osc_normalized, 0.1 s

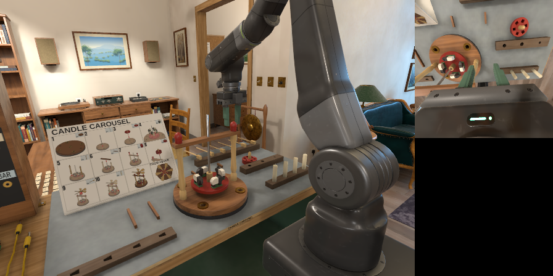R 540 -75 1112, -2 1 -100, 1 -100 -1, 42. Base. Camera -129 443 1319, 82 -49 -31, -53 -85 -4

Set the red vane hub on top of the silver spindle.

[0.044, -0.100, -0.096, -0.004, -0.002, 0.000, 0.27, 0.000, 0.000, 0.000]
